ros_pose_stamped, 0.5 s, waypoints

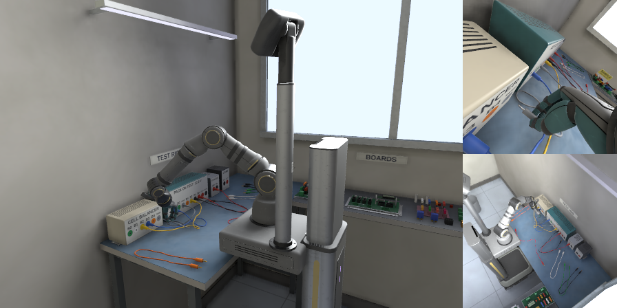R 505 88 52, 16 4 -99, -3 -100 -5, 5, tips 12 32 104, 17 50 106, 4 49 105. Base. Camera -379 997 625, 51 -83 -22, -86 -51 -2
pose: {position: {x: 0.5045, y: 0.0880, z: 0.0517}, orientation: {x: -0.996, y: 0.019, z: -0.079, w: 0.022}}
gripper: {position: 0.0048}
thumb: {thumb_x: 0.0124, thumb_y: 0.0322, thumb_z: 0.1044}
index: {index_x: 0.0173, index_y: 0.0499, index_z: 0.1059}
middle: {middle_x: 0.0036, middle_y: 0.0494, middle_z: 0.1046}
base: {forward: 0.0000, left: 0.0000, turn_left: 0.000}

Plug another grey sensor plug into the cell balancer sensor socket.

pose: {position: {x: 0.5169, y: 0.0908, z: 0.0517}, orientation: {x: -0.997, y: 0.041, z: -0.052, w: 0.026}}
gripper: {position: 0.0000}
thumb: {thumb_x: 0.0143, thumb_y: 0.0448, thumb_z: 0.0999}
index: {index_x: 0.0167, index_y: 0.0387, index_z: 0.1020}
middle: {middle_x: 0.0041, middle_y: 0.0462, middle_z: 0.1037}
base: {forward: 0.0000, left: 0.0007, turn_left: -0.001}
